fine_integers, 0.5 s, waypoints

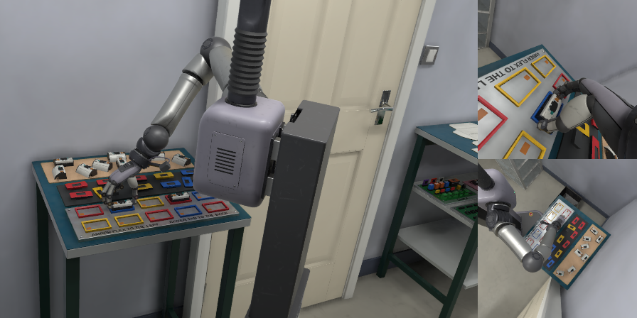R 373 -117 880, -6 6 -100, 71 70 0, 55, tips 13 4 105, 20 73 106, 5 72 106, -8 36 47. Base. Camera -201 1023 1626, 21 -89 -41, -95 -28 13
37292,-11674,87997,-11766,-28273,-544,5540,1295,440,10472,1989,7252,10594,538,7228,10550,-838,3590,4714,0,0,0

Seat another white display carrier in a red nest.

38758,-12821,90547,-12910,-27796,-622,7033,1295,-260,10472,1989,8052,10594,538,8128,10550,-833,3405,5388,-5,5,0
